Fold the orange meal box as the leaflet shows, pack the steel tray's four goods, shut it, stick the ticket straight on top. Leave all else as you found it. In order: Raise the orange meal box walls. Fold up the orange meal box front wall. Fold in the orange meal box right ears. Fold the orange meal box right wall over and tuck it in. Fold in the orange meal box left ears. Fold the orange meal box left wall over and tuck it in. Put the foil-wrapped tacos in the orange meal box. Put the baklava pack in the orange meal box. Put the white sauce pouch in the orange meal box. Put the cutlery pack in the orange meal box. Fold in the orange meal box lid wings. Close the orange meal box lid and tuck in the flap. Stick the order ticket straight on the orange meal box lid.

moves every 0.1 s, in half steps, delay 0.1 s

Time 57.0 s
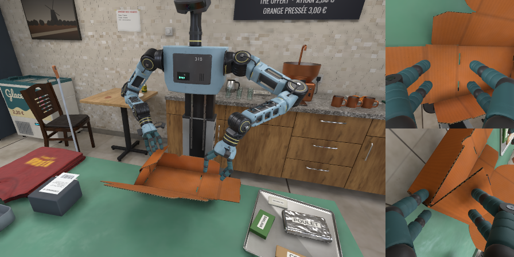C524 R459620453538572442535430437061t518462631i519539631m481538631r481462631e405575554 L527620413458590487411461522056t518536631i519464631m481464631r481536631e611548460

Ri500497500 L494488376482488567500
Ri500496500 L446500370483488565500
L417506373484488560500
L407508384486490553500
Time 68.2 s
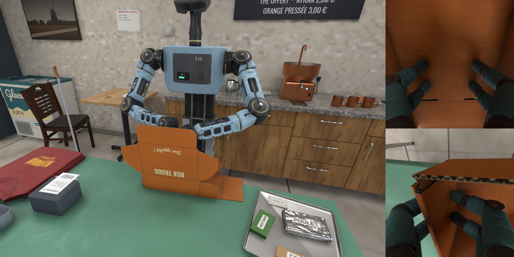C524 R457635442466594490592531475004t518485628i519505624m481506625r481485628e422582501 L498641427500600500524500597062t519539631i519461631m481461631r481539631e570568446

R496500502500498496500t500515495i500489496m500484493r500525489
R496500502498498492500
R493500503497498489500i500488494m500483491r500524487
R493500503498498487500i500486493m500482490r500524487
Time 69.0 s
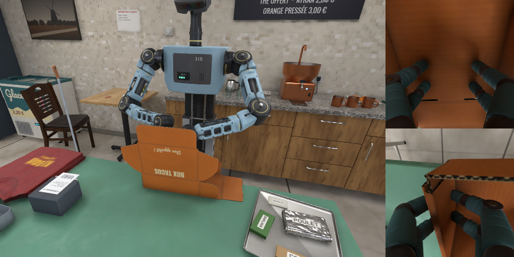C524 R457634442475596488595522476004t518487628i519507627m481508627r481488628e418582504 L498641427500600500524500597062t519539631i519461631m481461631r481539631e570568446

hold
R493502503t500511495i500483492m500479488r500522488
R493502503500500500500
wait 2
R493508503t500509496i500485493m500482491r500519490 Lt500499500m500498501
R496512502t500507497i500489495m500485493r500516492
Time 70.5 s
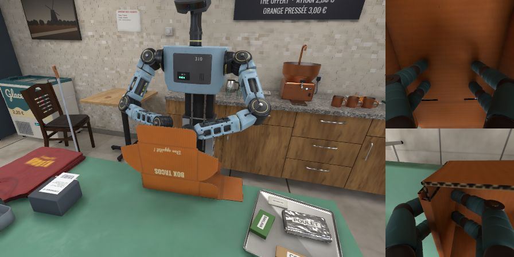C524 R456637442476596487595521476008t518485628i519510627m481510628r481486629e418582505 L498641427500600499525501597062t519539631i519461631m481461631r481539631e570568446

Li500499500
R498496499500500496500t500501500m500501500
R496474495503498480500t500501500
R493448489505494465500 Li500499500
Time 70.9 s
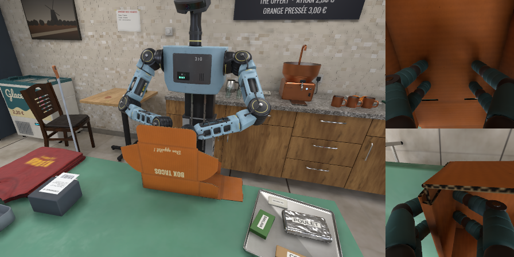C524 R456637442477597488595520476011t518485628i519512627m481512628r481485628e418582505 L498641427500600500525500597062t519539631i519461631m481461631r481539631e569568446

R492426483507492450500
R489414479507492443500e463484515 Lt500500501
R492414479506494440500
R500418477505496439500
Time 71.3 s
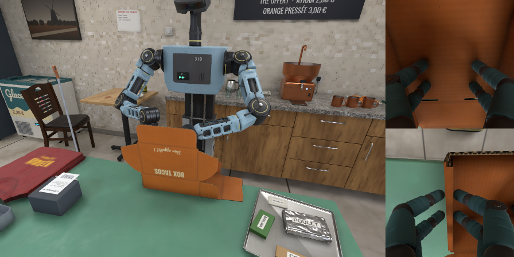C524 R455625440506599492598493480011t518485628i519512628m481513628r481485628e411580508 L498641427500600500525500597062t519539631i519461631m481461631r481539631e570568446

R518436476500498439500 Lt499500500m500497500
R537456474496498441500t500497501i500504501m500504501r500498501
R553488476496498450500t500496502i500507502m500506502r500496502
R559514480495500462500t500495502i500508503m500507503r500495502
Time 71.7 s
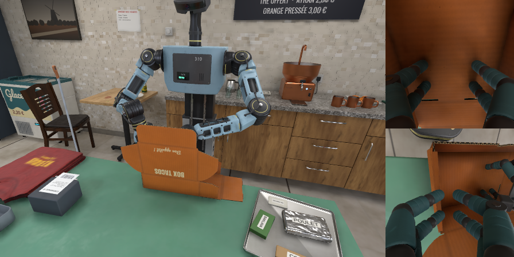C524 R460616436536593492591463482015t518483629i519514628m481515629r481483629e411580509 L498641427500600500525500597062t518539631i519461631m481461631r481539631e570568446

R548522487497500475500t500496502i500506503m500506503 Li500500501
Ri500504502m500504501r500497501
Ri500503501 Lm500497501
Rt500499500m500502500
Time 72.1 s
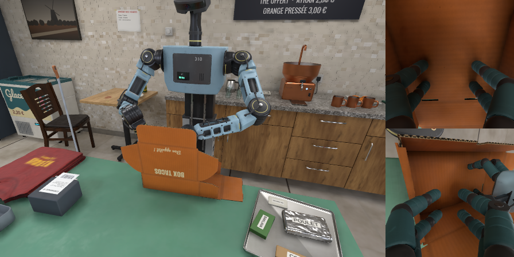C524 R466619434546588491586453482025t518479631i519520631m481520631r481479631e413582509 L498641427500600500525500597062t518539631i519461631m481459631r481540631e570568446

Lm500500501r500501500
Lm500501500
hold
Li500499500
R500508500 Lt501499501
R497520501 Lm500502500
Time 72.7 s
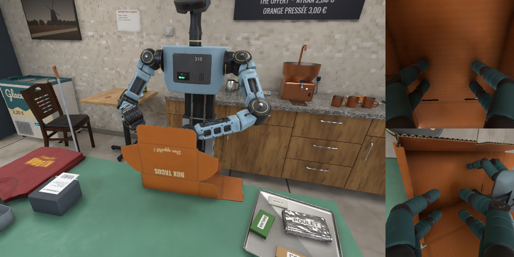C524 R466619434546588491586453482026t518479631i519521631m481521631r481479631e413582510 L498641427500600500525500597062t518539631i519461631m481459631r481540631e570568446

R497530501
R497532501
R499530502
R499532502 Lm500503499r500500501
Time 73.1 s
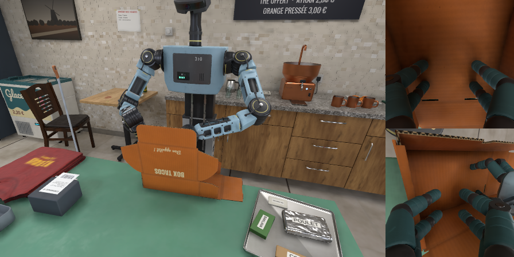C524 R466622434546588490586453482025t518481630i519521631m481521631r481481630e414582510 L498641427500600500525500597062t519539631i519461631m481459631r481540631e570568446

R499534502t500496501r500496501
Lm500504500
Rt501492502r500492502 Lt500501500m500501500
Rt501491502r500491502 L500514500i500501500m500499501
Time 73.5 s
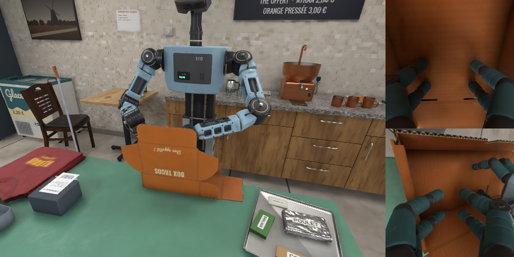C524 R466623434544589490588455482021t518484630i519521631m481521631r481484630e414582510 L498641428500600501525500597062t519538632i519460631m481462631r481539631e569568446

Rt501490502r500490502 Lr500501500
Rt500489503r500489503 Lt500502500
Rt500488503r500488503 Li500502500
Rt500487503r500487503 Lm500498500
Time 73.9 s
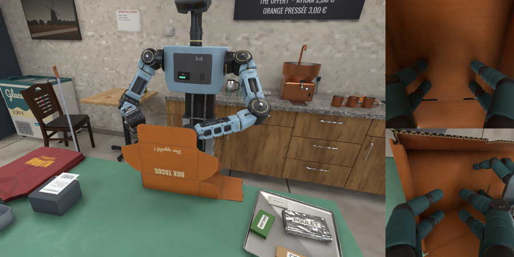C524 R467624434543590491588456482023t519482630i519521631m481521631r481482630e414582509 L498641428500600500524500597062t519538631i519460631m481462631r481539631e569568446

Rt500487502r500487502
R493512503r500487502 Lt500503500m500497500
R492488502t501487502 Li500502500
R492470502508516495500r500488502 L500506500
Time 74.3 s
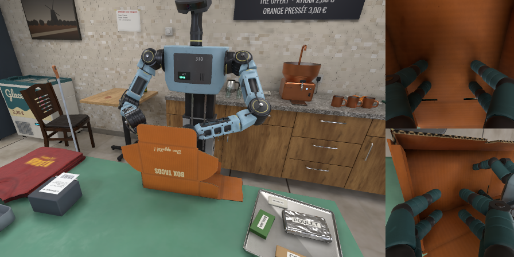C524 R467623434543590491588456482026t518480631i519521631m481521631r481479631e414582509 L498641428500600500524500597062t519538631i519461631m481462631r481539631e569568446

R492462502522546502500r500489501 L500496500t500503500
R496468502535576512500t500481498i500512500m500512500r500480499 L524480499501500503500t500496500i500507500m500506500r500493500e535484496
R503486502542594519500i500518500m500518500r500477497 L566462492503498511500t500485498i500521497m500523497r500477497e584470501
R506502501542604524500t499493498m500516500r500488498 L612452483505498519500t500474494i500536490m500538489r500463490e631456513
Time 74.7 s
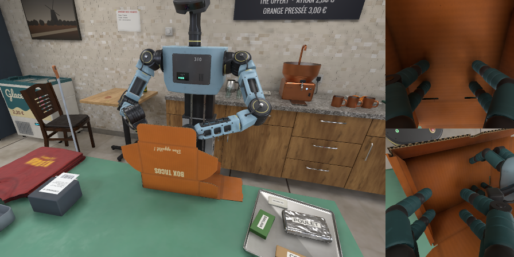C524 R465619434536593492579465449053t519459631i519529631m481529631r481462632e416583507 L501639427499600500524500597052t519535631i519467631m481467631r481534631e574566446

R509514501539606524500t499501500r500495499 L640460476504498524500t500501500i500496500m500497500r500502500e653448531
R508522503535610527500r500502500 L653472473506498525500i500486502
R506522501528600527500r500504500 L642482473505498522500
R502518501516570519500t500501500r500504500 L599490481505498515500
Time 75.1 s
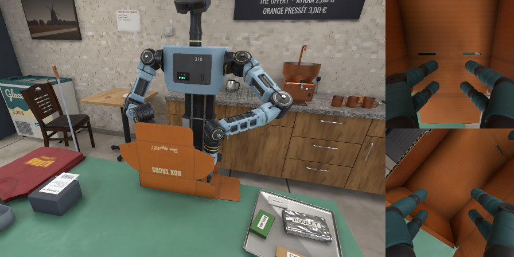C524 R466622434519598496540489409062t518460631i519539631m481538631r481457631e425585504 L523634423486599503523501597050t519534631i519468631m481469630r481532631e597558452

hold
R499504502502514504500r500502500
L503500499
R498500503
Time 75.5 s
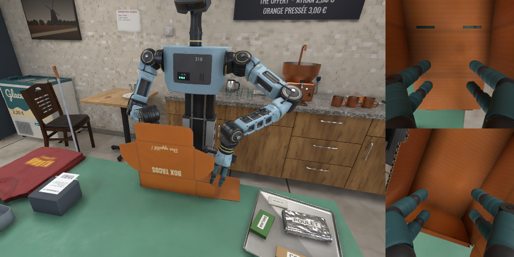C524 R466623434514599497525493403062t518461631i519539631m481539631r481460631e427585504 L529633422482598504523500597055t519536631i519465631m481464631r481536631e603555454

hold
hold
R500502500502512504500 L518498497501500503500
R500508500505528508500 L540500489500498507500
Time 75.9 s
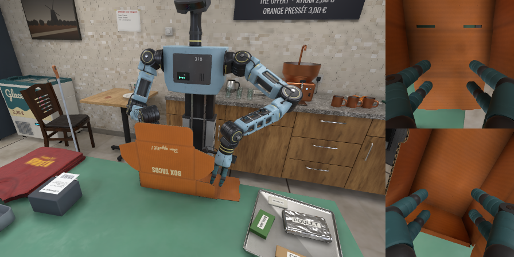C524 R466623434514599497525494403062t518461631i519539631m481539631r481460631e427585503 L529633421482598504522500597056t519536631i519465631m481464631r481536631e603555454

R503516499508556517500 L569502465503498514500
R504530500510578522500 L584506437505498519500
R503562502509570520500 L566514402505498522500
R503592502505550515500 L531518382505496522500
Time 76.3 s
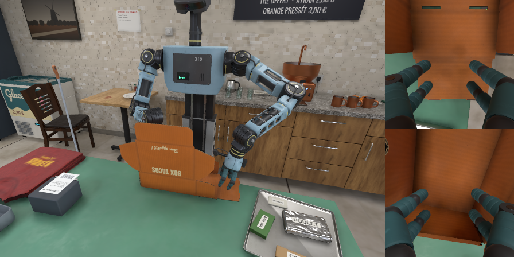C524 R466626433505600499496499400062t518461631i519539631m481539631r481460631e431586502 L539634415475597506522500598056t519536631i519465631m481464631r481536631e607552457

R501592503 L503516405503498518500
R498574503 L493508444501498510500
R498550503
R500536504
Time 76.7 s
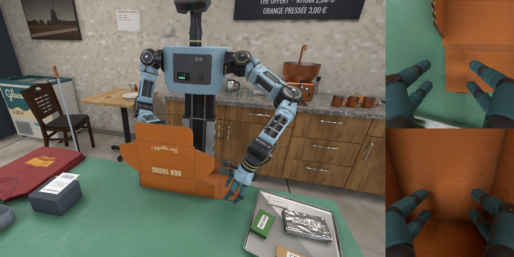C524 R466640433500600501480500402062t518461631i519539631m481539631r481460631e436588504 L541636401466594508521499598056t519536631i519465631m481464631r481536631e602555454

R500524504
hold
hold
R499514502
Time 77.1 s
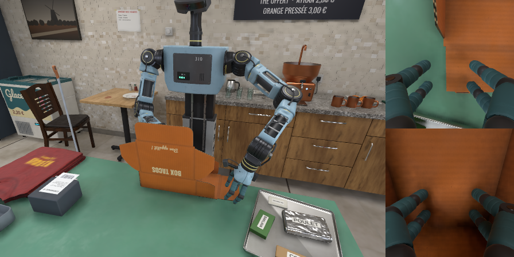C524 R467641433500600500480500402062t518461631i519539631m481539631r481460631e436588504 L541636401466594507520500598056t519536631i519465631m481464631r481536631e602555454

hold
Rr500501501
L493500503
Rm500501501 L469504509
Rt501501501i500500501r500502501 L440510517500502500500
L414512524
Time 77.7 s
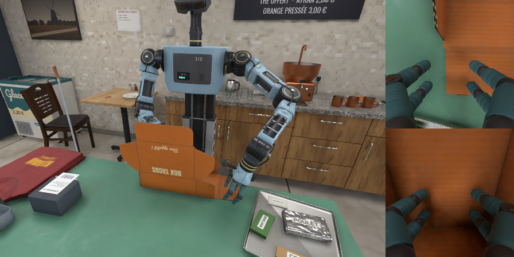C524 R467641433500600500480500402062t518461631i519539631m481539631r481460631e436588503 L537637402466594507521500598056t519536631i519465631m481464631r481536631e600557453

L408512530498504499500
L439508542498512496500e480508490
L477504556498522492500
L499498566497530489500
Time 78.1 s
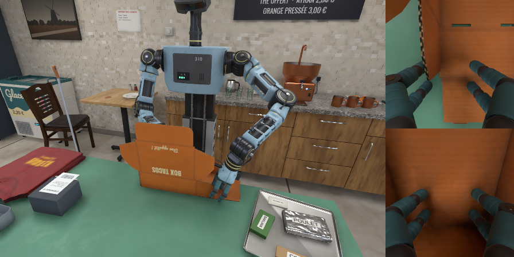C524 R467641433500600500480500402062t519461631i519539631m481538631r481460631e436588503 L527638408468595508526501597056t519536631i519464631m481464631r481536631e597559452

L501494571497534486500
Rm500502500r500503500 L480492574496528488500
L459494573497518489500
L438494565
